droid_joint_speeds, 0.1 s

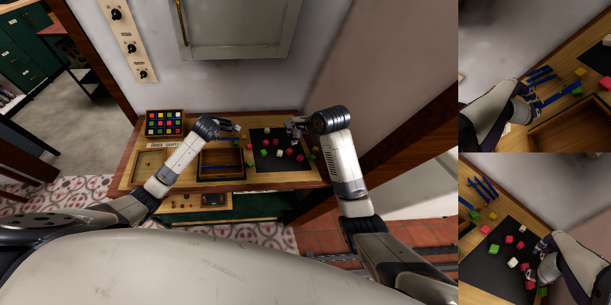R joints 32 19 -22 106 23 -90 15, 587 -155 154, 0 0 -100, 97 24 0, 21, tips 15 21 124, 16 72 125, 6 44 75, -10 40 66, -21 39 59. L joints 23 17 -28 108 -2 -88 43, 574 170 97, 8 2 -100, -97 -24 -8, 0, tips 15 -39 124, 24 -53 125, 6 -53 125, -10 -42 57, -22 -41 51. Torso joints 782. Base. Camera 121 14 644, 57 11 -81, 20 -98 0

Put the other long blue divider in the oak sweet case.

[0.00, 0.00, 0.00, 0.01, 0.00, -0.01, 0.00, 0.78, 0.000, 0.000, 0.000, 0.000, 0.000, 0.000, 0.000, 0.000, 0.000, 0.000, 0.000, 0.000, 0.000, 0.000, 0.000, -0.32, 0.04, -0.13, 0.48, -0.19, -0.20, 0.14, 1.00, 0.000, 0.000, 0.000, 0.000, 0.000, 0.000, 0.000, 0.000, 0.000, 0.000, 0.000, 0.000, 0.000, 0.000, 0.000, -0.003, 0.000, 0.000, 0.00]
